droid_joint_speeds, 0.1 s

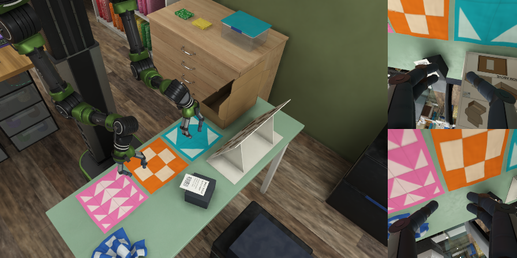R joints -13 12 97 -30 -106 -72, 570 -143 153, 26 20 -95, 14 96 24, 51, tips 0 -35 145, 12 34 146, -12 33 146. L joints -12 15 99 -35 -98 -81, 620 159 199, 37 -16 -92, 5 99 -16, 50, tips 0 34 146, 12 -33 146, -12 -33 146. Torso joints 723. Base. Camera 1191 -434 1204, -45 46 -77, 70 71 2

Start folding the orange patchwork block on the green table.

[0.00, 0.01, -0.06, 0.02, 0.31, -0.52, 0.60, 0.000, 0.000, 0.000, 0.000, 0.000, 0.000, 0.000, 0.000, 0.000, -0.03, -0.01, -0.10, 0.00, 0.27, -0.38, 0.60, 0.000, -0.010, 0.008, 0.000, 0.000, 0.000, 0.000, 0.000, 0.000, 0.000, 0.000, 0.000, 0.00]
